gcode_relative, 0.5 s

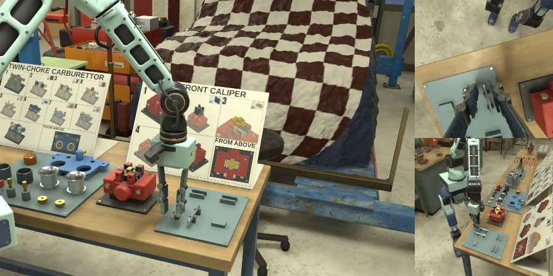R 474 -79 54, 0 0 -100, -55 83 0, 27. Base. Camera -87 -872 627, 60 71 -37, 78 -63 4

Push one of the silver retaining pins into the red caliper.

G91 G1 X-0.2 Y-0.5 Z-20.4
